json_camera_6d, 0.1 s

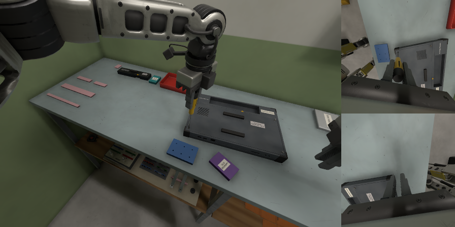R 393 122 361, 0 69 73, -28 70 -66, 13. L 67 -35 435, -1 68 73, 69 -52 50, 21. Base. Camera 1308, 0 -69 -72
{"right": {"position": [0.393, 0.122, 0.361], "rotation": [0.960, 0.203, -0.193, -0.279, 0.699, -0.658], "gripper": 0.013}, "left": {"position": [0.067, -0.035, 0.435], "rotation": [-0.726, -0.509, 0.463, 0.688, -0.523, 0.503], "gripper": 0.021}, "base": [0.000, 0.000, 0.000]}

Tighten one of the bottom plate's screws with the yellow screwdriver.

{"right": {"position": [0.393, 0.121, 0.362], "rotation": [0.960, 0.203, -0.193, -0.280, 0.699, -0.658], "gripper": 0.013}, "left": {"position": [0.067, -0.035, 0.438], "rotation": [-0.399, -0.674, 0.621, 0.917, -0.287, 0.278], "gripper": 0.000}, "base": [0.000, 0.000, 0.000]}
